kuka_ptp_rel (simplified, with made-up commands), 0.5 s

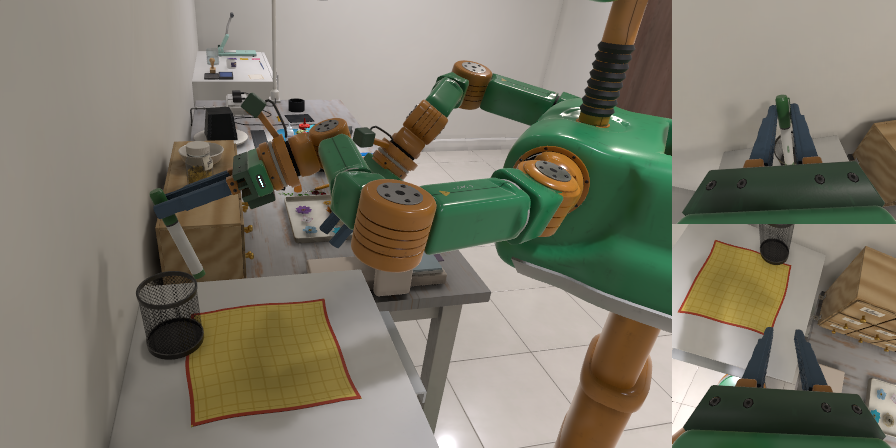R joints 102 -4 -95 96 -112 59 51, 364 174 118, 39 49 -78, 84 -53 8, 31. L joints 103 70 -98 116 -154 91 84, 476 402 225, 67 66 -34, 68 -73 -8, 19. Torso joints 798. Camera -5 765 523, 46 -74 -49, -84 -55 5

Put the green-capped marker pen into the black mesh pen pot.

R: PTP_REL {A1 -4.20, A2 -3.04, A3 -2.00, A4 -2.94, A5 -8.44, A6 -0.65, A7 11.89}
L: PTP_REL {A1 -1.87, A2 -3.58, A3 -1.16, A4 -8.03, A5 -5.05, A6 -0.69, A7 6.86}
L: GRIP(0.1)
